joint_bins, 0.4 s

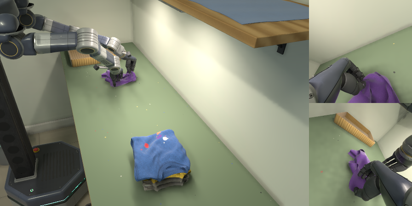R joints 9 88 -135 65 -4 22 95, 523 49 798, 3 12 -99, 20 97 12, 33, tips 15 23 124, 21 71 125, 4 71 125, -13 71 122, -28 74 109. L joints 15 63 -78 60 24 -75 78, 650 121 825, 1 0 -100, -88 -47 -1, 0, tips 15 -32 124, 21 -47 125, 4 -46 125, -13 -47 122, -28 -49 109. Torso joints 567. Base. Camera 336 -1324 1563, 26 79 -56, 95 -30 1

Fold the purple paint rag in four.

114 139 112 125 129 130 146 105 127 127 128 128 128 128 128 128 128 128 128 128 128 128 128 128 128 128 128 128 128 128 0 128 128 128 128 128 128 128 128 128 128 128 128 128 128 128 128 128 128 128
